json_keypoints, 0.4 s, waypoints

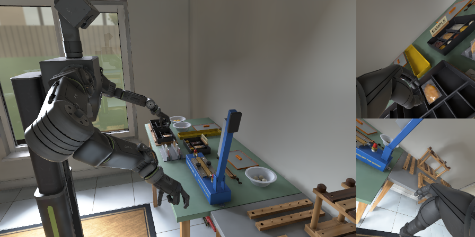R 344 -358 143, 0 0 -100, 94 -34 0, 74, tips 13 -4 105, 20 83 106, 6 83 105, -9 34 55, -18 33 50. L 486 507 89, 0 0 -100, -100 -2 0, 22, tips 12 -22 104, 20 -56 105, 5 -57 105, -8 -34 55, -18 -33 50. Base. Camera 218 -972 652, 23 92 -32, 97 -25 -2
{"right": {"points": [343.8, -357.9, 262.7, 299.1, -341.9, 142.8, 388.0, -374.0, 142.6], "thumb": [13.0, -4.0, 104.7], "index": [20.5, 83.2, 105.6], "middle": [5.6, 83.1, 105.2], "ring": [-8.7, 33.9, 55.2], "little": [-18.3, 32.9, 49.8]}, "left": {"points": [486.2, 506.8, 208.8, 465.2, 506.9, 88.9, 506.9, 507.7, 88.8], "thumb": [12.3, -22.3, 104.4], "index": [19.6, -56.4, 105.2], "middle": [5.4, -56.8, 105.4], "ring": [-8.2, -33.5, 55.3], "little": [-18.2, -33.1, 49.9]}, "base": [0.0, 0.0, 0.000]}

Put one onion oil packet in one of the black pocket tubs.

{"right": {"points": [344.4, -358.1, 262.4, 299.8, -342.1, 142.5, 388.6, -374.2, 142.4], "thumb": [13.1, -3.9, 104.8], "index": [20.4, 83.1, 105.6], "middle": [5.5, 83.2, 105.2], "ring": [-8.8, 34.0, 54.4], "little": [-18.1, 33.0, 49.8]}, "left": {"points": [497.2, 501.3, 157.5, 480.4, 501.9, 36.9, 522.0, 502.2, 38.3], "thumb": [12.3, -22.4, 104.4], "index": [19.6, -56.5, 105.2], "middle": [5.4, -56.4, 105.6], "ring": [-8.2, -33.5, 55.4], "little": [-18.0, -33.1, 50.0]}, "base": [0.1, 0.1, 0.000]}
